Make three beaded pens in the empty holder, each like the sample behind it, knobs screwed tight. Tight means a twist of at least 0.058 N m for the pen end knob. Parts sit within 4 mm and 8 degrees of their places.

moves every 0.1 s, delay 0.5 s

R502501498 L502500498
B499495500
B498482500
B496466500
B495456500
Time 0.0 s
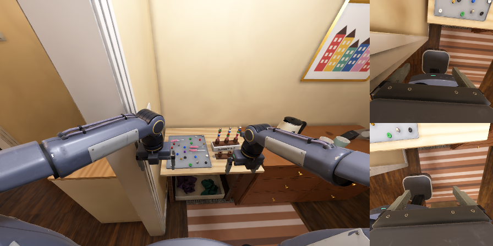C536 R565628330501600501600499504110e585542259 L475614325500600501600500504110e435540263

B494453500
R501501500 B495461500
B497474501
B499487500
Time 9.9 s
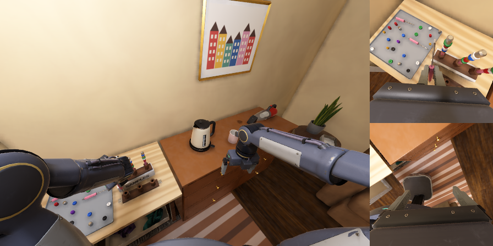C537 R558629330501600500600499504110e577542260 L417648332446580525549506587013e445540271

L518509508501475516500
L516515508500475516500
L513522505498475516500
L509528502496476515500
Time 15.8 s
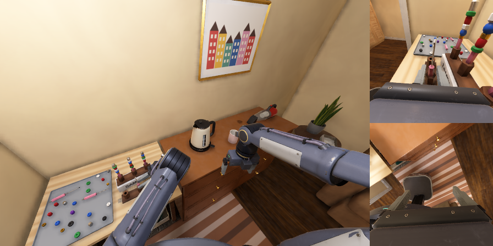C537 R558629329500600500600500504110e577542259 L434674339415531458455499589026e491595316

L516466508502500495500
L500457501503499493500
L487455495504499493500
L478457491504499492500
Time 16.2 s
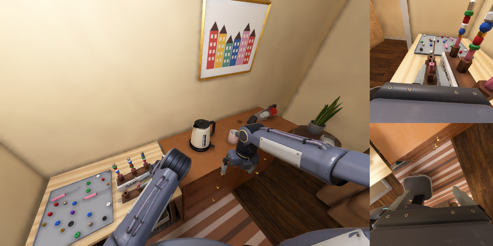C537 R558629329500600500600500504110e577542259 L440674342415531458455499589026e492597316

L474461489504499491500
L469464488505499490500
L465467488506499488500
L462471488507499487500
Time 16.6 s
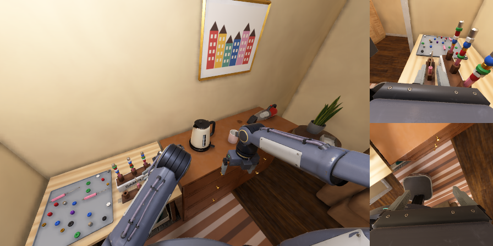C537 R558629329500600500600500504110e577542259 L441656343419541459455500589026e489580309

L461476488507500486500e452463470
L458481489507500485500e448468470
L456488489508500484500
L455496490508500484500
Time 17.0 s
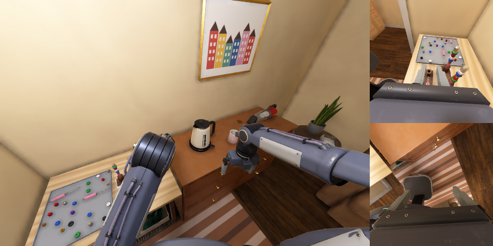C537 R558629329500600500600500504110e577542259 L428640339427556461454501589026e475560299

L455503492508500485500
L455512494508500485500
L455520495508500485500
L460528497508501486500
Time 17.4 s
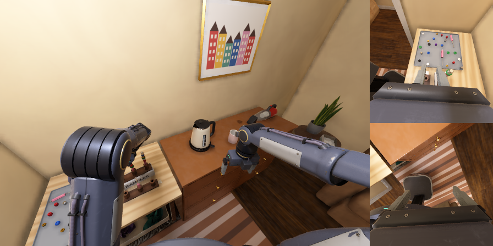C537 R558629329500600500600500504110e577542259 L410631334443576469454502589026e454546287

L465535499508501487500
L470541500507501488500
L476544502506501490500
L480548502505501493500
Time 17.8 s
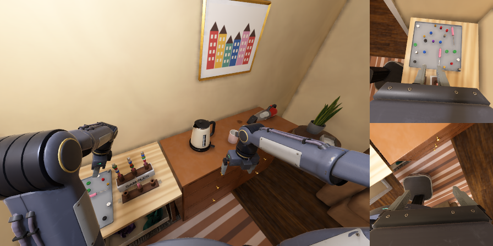C537 R558629329500600500600500504110e577542259 L390636332463590478454503589026e436544282

L484549502504501495500
L488550502
L491550501502500500500
L496542500501500501500
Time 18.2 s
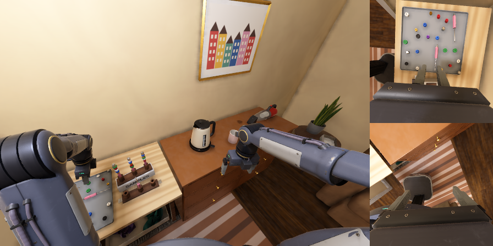C537 R558629329500600501600500504110e578542259 L377653332480597487455502590026e425550288

L499531499
L500516500
hold
L501501499
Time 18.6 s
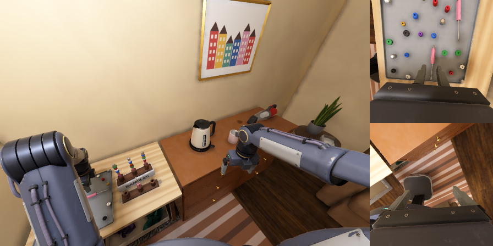C537 R558629329500600501600500504110e578542259 L370674333484598491456501590026e417561299

hold
hold
hold
hold
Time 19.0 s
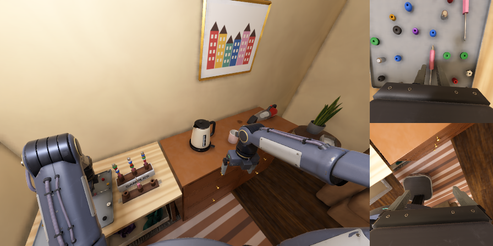C537 R558629329500600500600500504110e578542259 L370683333483598491456501590026e416566304

hold
hold
L501501499
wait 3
L501508500
L501516500501499501500
L500518500
L500516500
L500509500
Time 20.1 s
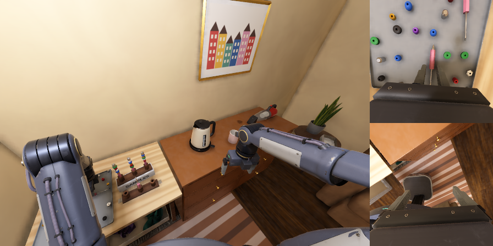C537 R558629329500600500600500504110e578542259 L370683333483598491456500590026e416566304

L500504499
hold
L500500499500500500474
hold
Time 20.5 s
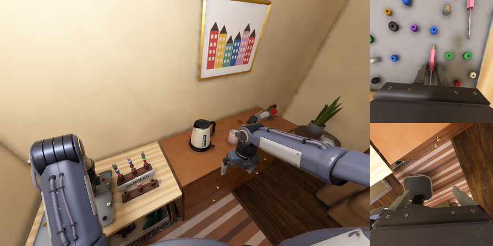C537 R558629329500600500600500504110e578542259 L370689333483598492455500590026e415570307

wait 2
L501501499
hold
L501498499
L500485499
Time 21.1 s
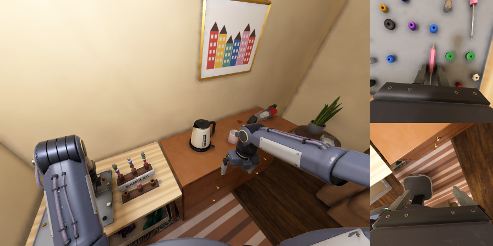C537 R558629329500600500600500504110e578542259 L370690333483598492455500590026e415571307

L500471499501500498500
L504465499504500492500
L507466499507500487500
L509469497508500484500
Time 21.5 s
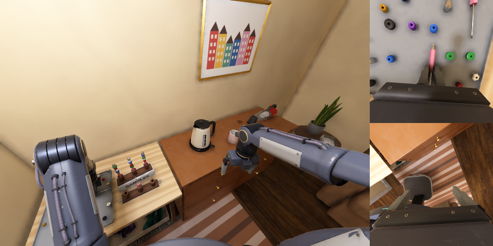C537 R558629329500600500600500504110e578542259 L370690333482598492456500590013e415570307

L511473496508500483500
L514476496508500483500
L516478495509500483500
L517480494509500484500
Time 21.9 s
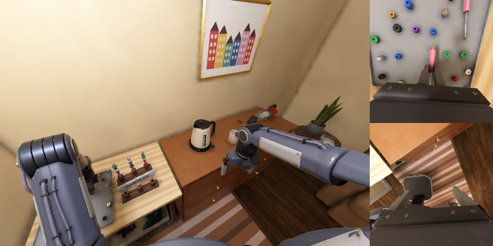C537 R558629329500600500600500504110e577542259 L371678333490599496455499589013e412561296

L519482494508500484500
L520485494508500483500
L521487494508500483500
L522488495508500484500
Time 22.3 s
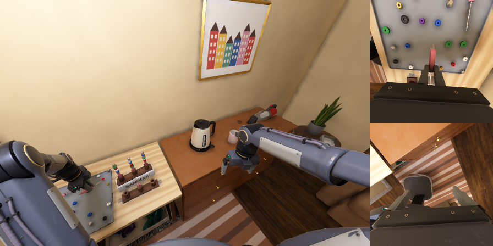C537 R558629329500600500600500504110e578542259 L377666332515599508455500589013e406556283

L524489495509500484500
L524491496509500484500
L525492497508500483500
L526494498508500483500
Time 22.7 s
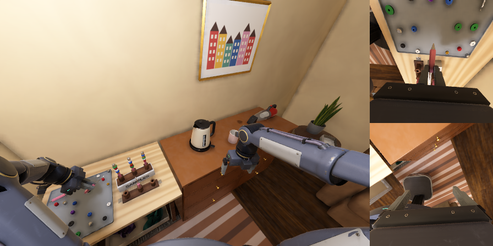C537 R558629329500600500600500504110e578542259 L385658330539590520455500589013e403555276

L526496499509500484500
L526498501508500484500
L527500502508500483500
L527504503509500483500
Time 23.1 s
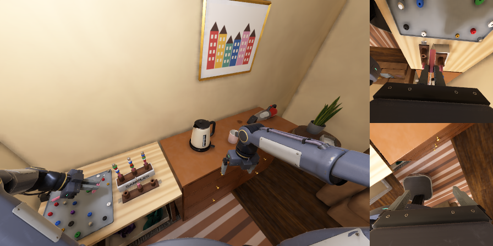C537 R558629330500600500600500504110e578542260 L395653328559575530455499589013e401556273

L526508505509500484500
L522514506508500484500
L518520505508500485500
L511524503506500490500
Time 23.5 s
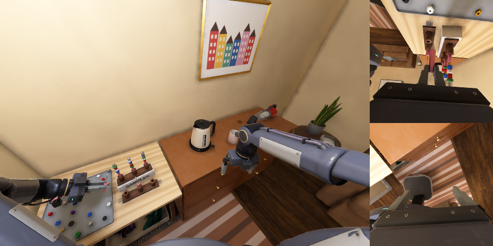C537 R558629330500600500600500504110e578542260 L406652328575554538455500589013e396560274

L504523500503500495500
L502514499
L501505499
L501501499500500500500
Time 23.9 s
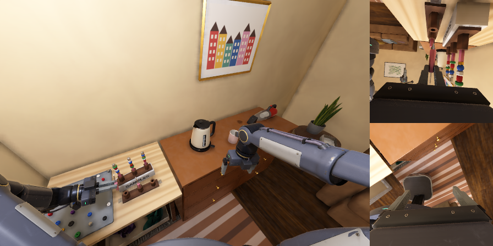C537 R558629330500600500600500504110e578542260 L417656331586528543455500589013e387573281

hold
hold
hold
hold
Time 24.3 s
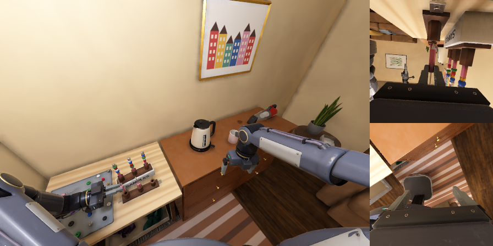C537 R558629329500600500600499504110e578542259 L419663331588519544455500589013e383580283

L500502499
L500504499
L500506499
L500506499
L500506499
L501505500
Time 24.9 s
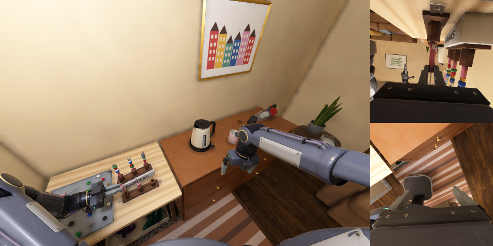C537 R558629329500600500600499504110e578542259 L419664331588519544455500589013e383580283

L501505500
L501506499
L500506499
L500506499
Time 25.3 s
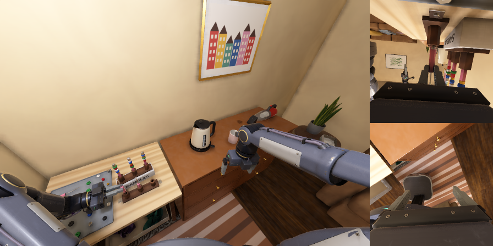C537 R558629329500600500600499504110e578542259 L419666331588519544455500589013e382582284

L500506499
L500506499
L500506500
L500506500
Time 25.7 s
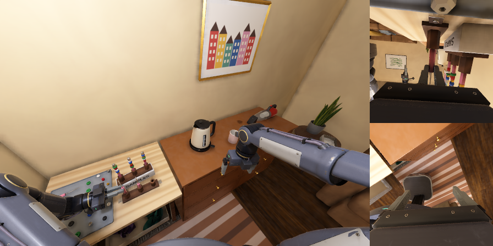C537 R558629329500600500600499504110e578542259 L419668331588519544455500589013e381584285

L500506500
L499506500
L499506500
L500506500
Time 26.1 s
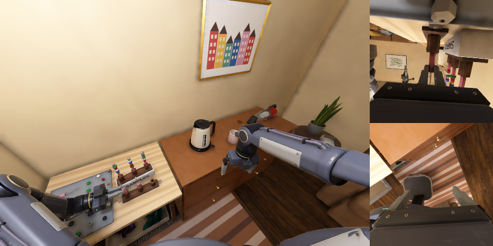C537 R558629330500600500600499504110e578542260 L419670331588519544455500589013e380586286

L500506500
L499506500
L499505500
hold
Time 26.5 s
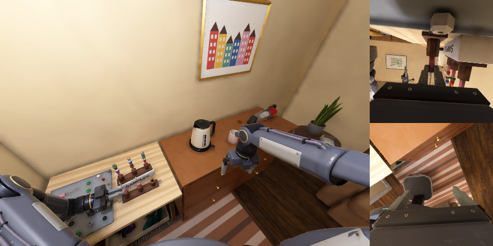C537 R558629330500600501600500504110e578542260 L419673331588519544455500589013e380588286

hold
L500501500
hold
hold
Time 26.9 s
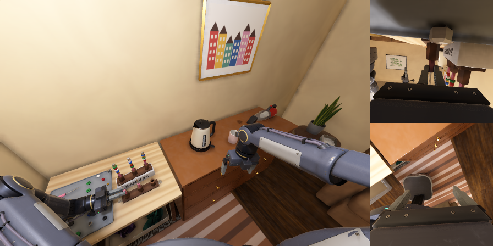C537 R558629330500600501600500504110e578542260 L419674331588519544455500590013e379590287

L500501500500500500500
hold
hold
L500501499
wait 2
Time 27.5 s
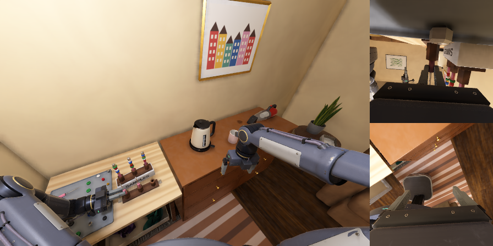C537 R558629330500600500600499504110e578542260 L419674331588519544455500589013e379590287

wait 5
L500501499500500500513
hold
hold
hold
hold
L501500499
L498500498
L484500491500500501500
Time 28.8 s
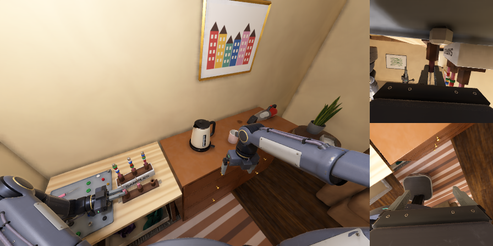C537 R558629330500600500600499504110e578542259 L419674331588518544455501589013e379590287

L470498486499499503500
L462492487496499509500
L461487493492499514500
L464485501491499516500
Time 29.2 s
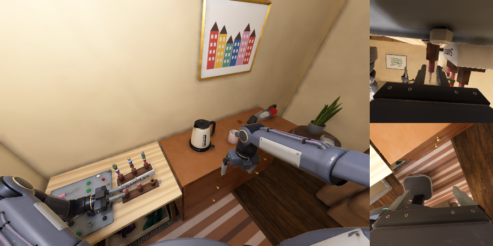C537 R558629329500600500600499504110e578542259 L418674331588519544455501589026e379590286

L466488507491498517500
L469491510491498517500
L471492510491499516500
L471493511491499516500
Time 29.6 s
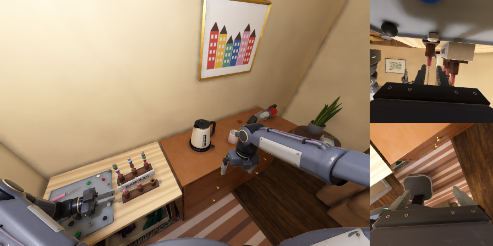C537 R558629329501600501600499504110e578542259 L403671326584532543454501589026e381583282

L472495510490498516500
L471495509490498517500
L472496507491499517500
L471497506491499516500
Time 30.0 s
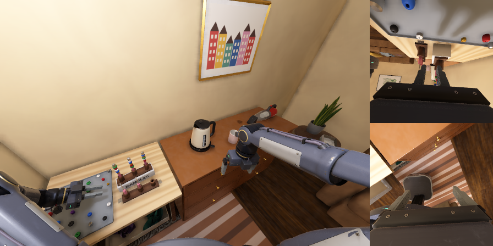C537 R558629330501600500600499504110e578542259 L389666331572558539452501588026e388572282

L470497505490498516500
L470498504490498517500
L471498503491499516500
L469499502490499516500
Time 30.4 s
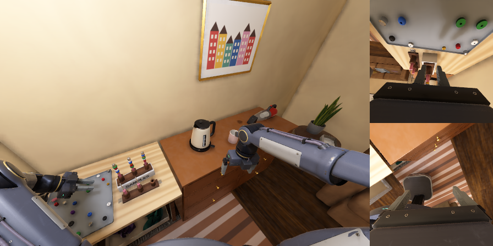C537 R558629329501600500600499504110e578542259 L376664335554579530450501586026e393568285

L468501500490499516500
L468502499490499516500
L467503497490499517500
L467506496490499517500
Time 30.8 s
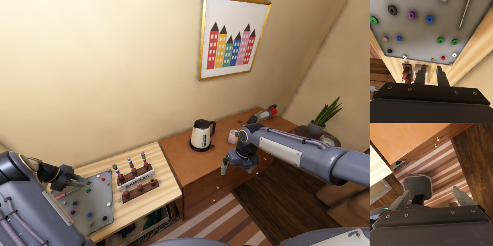C537 R558629329501600501600499504110e578542259 L362663337532593519448501585026e398567289

L467509495490499516500
L468513493490499516500
L469518492490499516500
L472526492489499516500
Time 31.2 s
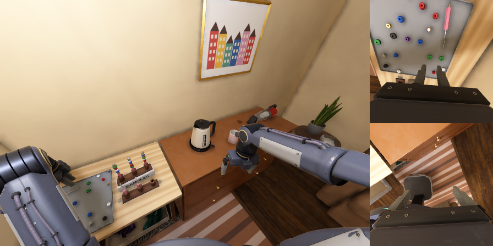C537 R558629329501600501600499504110e578542259 L347663337508600504446501584026e401570296

L478531493490499515500
L487532494492500513500
L494525496494500510500
L498514498
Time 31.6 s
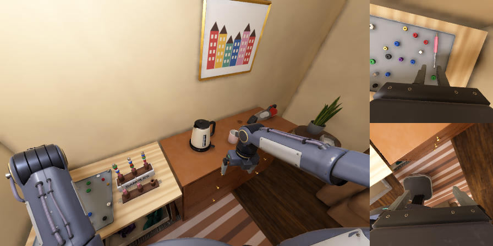C537 R558629329500600501600499504110e578542259 L333669335484598489444500583026e402577304

hold
L501501498
hold
hold
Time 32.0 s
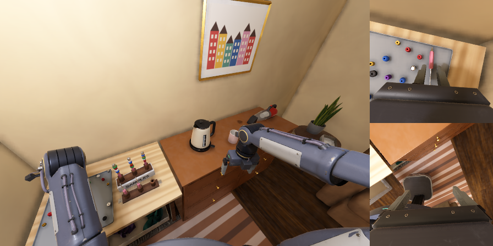C537 R558629329501600501600499504110e578542259 L326681333466591477444500583026e405589313

hold
hold
L500509499
L499517499500499500500
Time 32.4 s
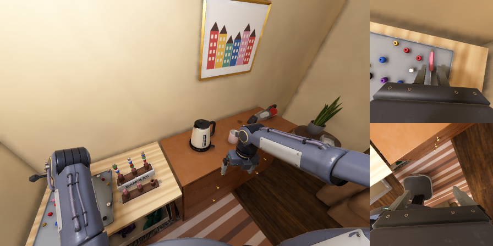C537 R558629329501600500600499504110e578542259 L326682333465591476444500583026e405590314

L499519499
L500515500500499500474
L501509499
hold
hold
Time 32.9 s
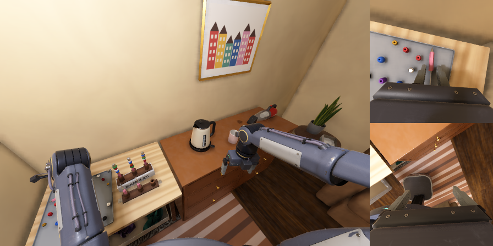C537 R558629329500600500600499504110e578542259 L325686333465591476443500582026e404592315

hold
hold
L500497500
L500483499
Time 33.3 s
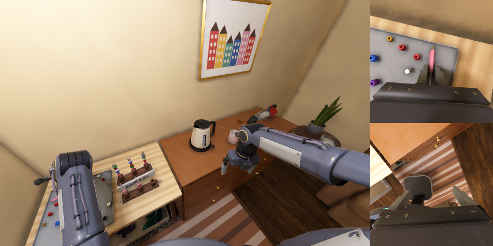C537 R558629329500600500600499504110e578542259 L325690333465591475442500582014e403595315

L502467498
L510457494499505500500
L518455491498510500500
L528457486497516501500
L535464482497521501500
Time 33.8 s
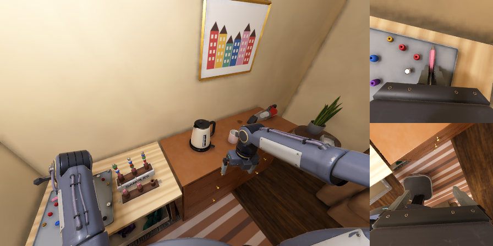C537 R558629329501600500600499504110e578542259 L325687333465591476443500582013e404593315

L540471482497524500500
L543475482497526500500
L546478483498529500500
L547482484499530499500
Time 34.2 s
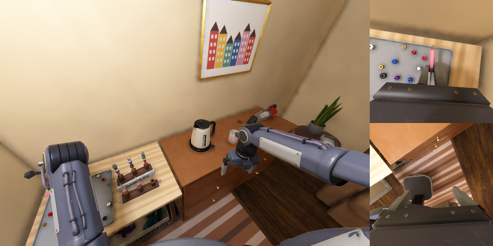C537 R558629329501600500600499504110e578542259 L333668329461590479456501590013e413574309

L549485486499531495500
L550488487498531490500
L548490488496531487500
L548490489495532486500
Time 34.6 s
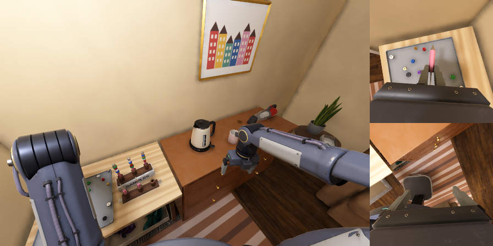C537 R558629329501600500600499504110e578542259 L351656322455589494495504600013e425552292

L547491490493530486500
L546492491491529486500
L546493493490530486500
L547493493488530487500
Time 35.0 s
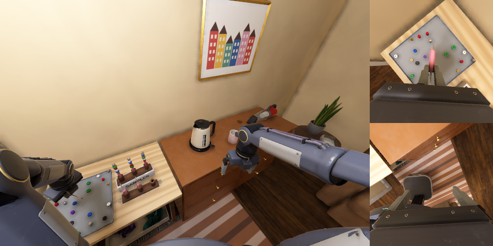C537 R558629330500600500600500504110e577542260 L373650316468594511542504591013e424542263

L546493494486529488500
L546493495484529489500
L544494497483528491500
L543495499482528494500
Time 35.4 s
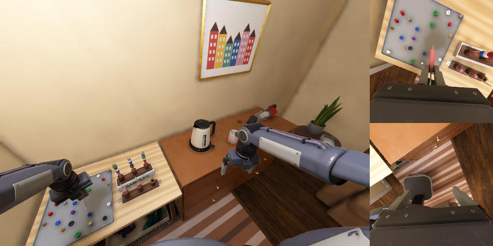C537 R558629330500600500600500504110e578542260 L393646312492599508579501561013e419542249

L543496502481528496500e526499542
L542497506480528498500
L539498510480527501500
L537500514481528504500
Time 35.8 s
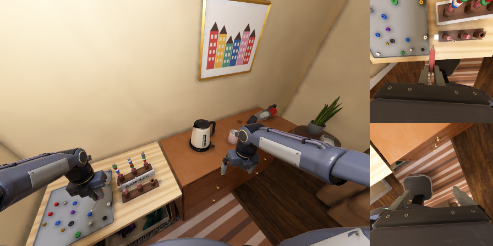C537 R558629330501600501600499504110e578542260 L413643310506599485598498522013e422541256

L534502520482528506500
L530503525483527508500
L526507532484527511500
L522511537486528513500
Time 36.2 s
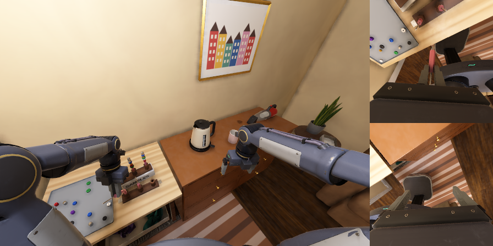C537 R558630330501600501600499504110e577542260 L431641312495589455598496480013e436542276

L517516542488528514500
L512522544490526514500
L505531540492523514500
L500537533494519512500
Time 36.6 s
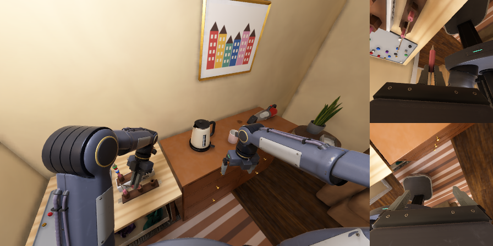C537 R558630329501600501600499504110e577542259 L445642324462572442581497442013e456552297

L498536519496511508500
L498529506498504504500e513525509
L497517501
L498506500501500500500
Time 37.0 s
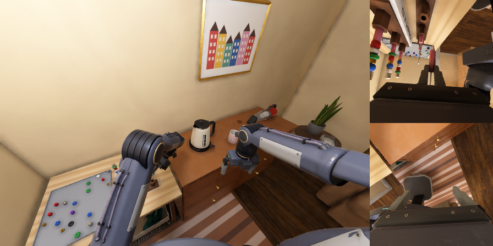C537 R558630329500600501600500504110e577542259 L451651342427551454553499415013e475573312

L498501499
hold
hold
hold
